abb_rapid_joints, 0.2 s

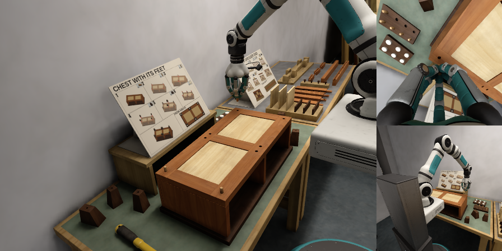R joints 13 31 97 2 52 -93, 605 -113 991, 0 3 -100, 20 98 3, 5, tips 0 -10 147, 10 -3 148, 7 9 146, -6 8 148, -9 -3 147. Torso joints 714. Base. Camera -43 878 1457, 63 -63 -46, -74 -66 -11
MoveAbsJ [12.7,31.3,97.0,2.5,52.1,-92.7], vmax, fine, tool0;
g_MoveTo 4.6;
Set_thumb [0.0,-9.6,146.6];
Set_index [9.9,-3.1,147.9];
Set_middle [6.8,8.7,146.5];
Set_ring [-6.0,8.3,147.5];
Set_little [-9.1,-3.1,147.1];
Set_torso [714.4];
Set_base [0.0,0.0,0.0];

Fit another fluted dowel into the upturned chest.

MoveAbsJ [12.5,32.5,97.4,2.8,50.8,-92.7], vmax, fine, tool0;
g_MoveTo 0.0;
Set_thumb [0.0,1.2,140.5];
Set_index [-7.9,3.8,136.7];
Set_middle [-2.1,-4.2,136.5];
Set_ring [5.0,-5.7,136.6];
Set_little [7.7,1.9,136.2];
